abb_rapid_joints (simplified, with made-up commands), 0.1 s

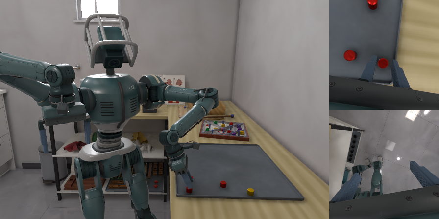R joints -21 128 34 113 -55 83 -141, 382 -291 291, 0 0 -100, 0 -100 0, 110. L joints 93 25 -113 106 -113 85 134, 460 139 49, 28 32 -91, 75 -67 0, 33. Torso joints 441. Base. Camera 1091 -431 583, -79 55 -26, 57 82 1
T_ROB_R: MoveAbsJ [-21.4,128.3,33.9,112.6,-54.7,82.8,-141.3], v10, fine, tool0;
T_ROB_R: g_MoveTo 110.0;
T_ROB_L: MoveAbsJ [92.6,25.3,-113.1,106.0,-113.1,85.0,133.7], v10, fine, tool0;
T_ROB_L: g_MoveTo 32.7;
Set_torso [441.4];
Set_base [0.0,0.0,0.0];

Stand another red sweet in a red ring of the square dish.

T_ROB_L: MoveAbsJ [91.7,25.1,-113.5,105.4,-113.9,84.4,133.9], v40, fine, tool0;
T_ROB_L: g_MoveTo 31.7;
Set_base [-0.2,0.1,0.0];
